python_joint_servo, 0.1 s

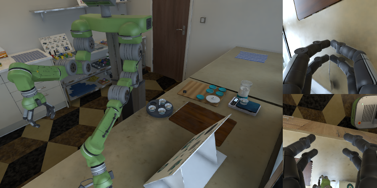R joints -20 38 64 14 114 155 -45, 602 -6 236, 0 0 -100, -100 2 0, 57, tips 18 -37 146, 18 36 147, -18 36 147, -18 -36 147. L joints 14 22 54 7 131 64 -136, 696 462 28, 37 54 -76, -31 -70 -65, 0, tips 18 7 146, 18 -6 145, -18 -7 146, -18 7 146. Torso joints 747. Base. Camera 878 751 759, -71 -45 -54, -51 86 -5
right.servo_j([-0.351, 0.666, 1.109, 0.244, 1.983, 2.713, -0.784])
right.gripper.move(0.057)
right.move_thumb(0.018, -0.037, 0.146)
right.move_index(0.018, 0.036, 0.147)
right.move_middle(-0.018, 0.036, 0.147)
right.move_ring(-0.018, -0.036, 0.147)
left.servo_j([0.243, 0.388, 0.948, 0.115, 2.283, 1.113, -2.369])
left.gripper.move(0.000)
left.move_thumb(0.018, 0.007, 0.146)
left.move_index(0.018, -0.006, 0.145)
left.move_middle(-0.018, -0.007, 0.146)
left.move_ring(-0.018, 0.007, 0.146)
torso.move(0.747)
base.move(0.000, 0.000, 0.000)

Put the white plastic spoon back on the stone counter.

right.move_middle(-0.018, 0.037, 0.147)
left.servo_j([0.243, 0.386, 0.949, 0.116, 2.283, 1.110, -2.368])
left.gripper.move(0.012)
left.move_thumb(0.018, 0.016, 0.146)
left.move_index(0.018, -0.015, 0.147)
left.move_middle(-0.018, -0.016, 0.146)
left.move_ring(-0.018, 0.015, 0.146)
